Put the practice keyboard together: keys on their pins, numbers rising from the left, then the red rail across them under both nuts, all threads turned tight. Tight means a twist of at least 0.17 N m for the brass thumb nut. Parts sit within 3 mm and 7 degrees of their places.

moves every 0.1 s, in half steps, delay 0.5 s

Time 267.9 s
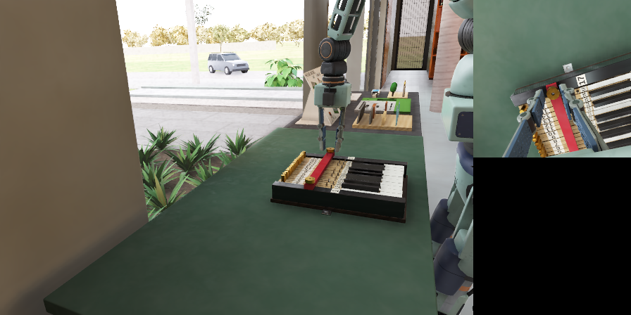C518 R570578508500600500595500469033e596429480

R500500500501394502500
R500500500500394500500
R500500500500394500500
R500500500500394500500
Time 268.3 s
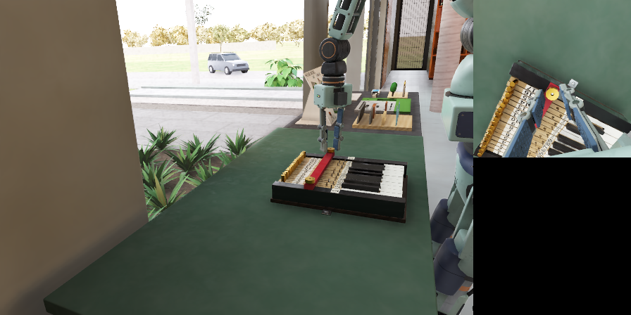C518 R570578508500600499587500549033e599428487

R500500500502394499500
R500500500502394501500
R502500499500392500500
R502500499500394500500
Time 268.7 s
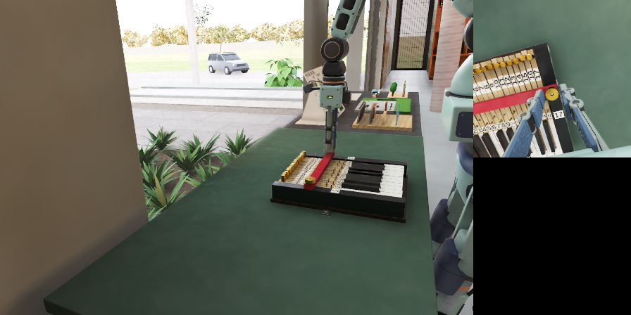C518 R570578508500600499524501597033e603428494

R500500500500392500500
R500500500500392500500
R500500500501394502500
R500500500501394502500e516508527
